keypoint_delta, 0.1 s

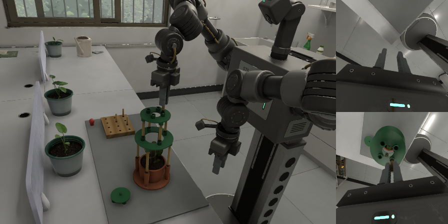R 18 393 763, 0 100 0, 52 0 85, 9. L 208 526 594, 0 100 0, 60 0 80, 30. Base. Camera 773, 4 49 87, 100 -8 0

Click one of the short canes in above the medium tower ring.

R500513500504500507495500492 L500500500 B500500500
